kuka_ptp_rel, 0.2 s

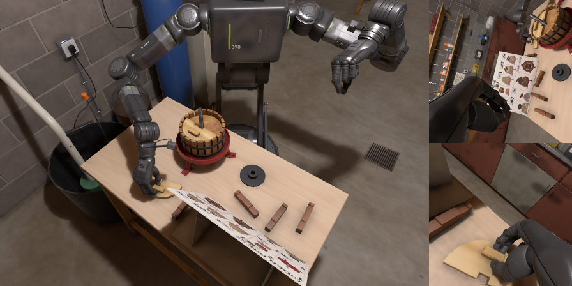R joints 50 55 -60 89 42 -54 62, 561 -341 32, 3 17 -98, 94 -34 -3, 15, tips 15 30 124, 24 60 125, 6 60 125, -10 40 66, -21 39 59. L joints 66 61 -19 117 92 -85 -31, 442 259 403, 50 4 -87, -31 94 -13, 0, tips 15 -43 123, 24 -50 125, 6 -51 125, -10 -41 60, -21 -40 54. Torso joints 265. Base. Camera 1085 -76 949, -63 -4 -78, -3 100 -3

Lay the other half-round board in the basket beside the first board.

R: GRIP(0.0)
R: SET_thumb({thumb_x 1.4, thumb_y 12.9, thumb_z -5.3})
R: SET_index({index_x -1.3, index_y -6.3, index_z -2.2})
R: SET_middle({middle_x -1.0, middle_y -5.6, middle_z -2.9})
R: SET_ring({ring_x 0.0, ring_y -0.1, ring_z -1.5})
R: SET_little({little_x 0.4, little_y 0.0, little_z -1.5})
